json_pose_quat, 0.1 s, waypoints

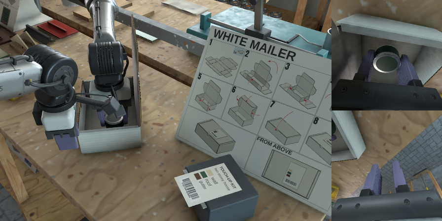R 391 -262 133, -2 8 -100, 27 -96 -8, 24. L 438 -100 60, 0 0 -100, -96 -27 0, 46. Base. Camera 660 -738 604, -11 78 -62, 99 13 0
{"right": {"position": [0.391, -0.262, 0.133], "rotation": [0.042, -0.989, -0.139, 0.006], "gripper": 0.024}, "left": {"position": [0.438, -0.100, 0.060], "rotation": [0.001, -0.797, 0.604, 0.000], "gripper": 0.046}, "base": [0.000, 0.000, 0.000]}

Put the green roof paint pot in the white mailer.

{"right": {"position": [0.391, -0.262, 0.134]}, "left": {"position": [0.438, -0.100, 0.036], "rotation": [0.001, -0.800, 0.600, -0.002], "gripper": 0.042}, "base": [0.000, 0.000, 0.001]}
